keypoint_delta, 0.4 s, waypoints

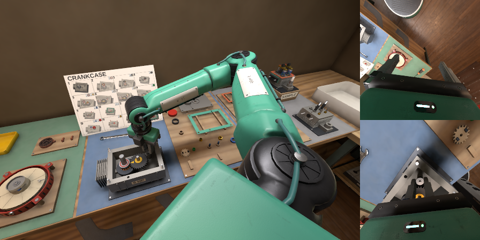R -130 520 392, 2 100 2, 92 -1 -38, 21. L -517 169 -49, 0 100 0, -66 0 -75, 110. Base. Head -49 42. Camera 598, 0 68 74, 100 0 0

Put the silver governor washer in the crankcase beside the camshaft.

R500512500519500492481500508 L500500500501501501501501501 B500500500 E501500
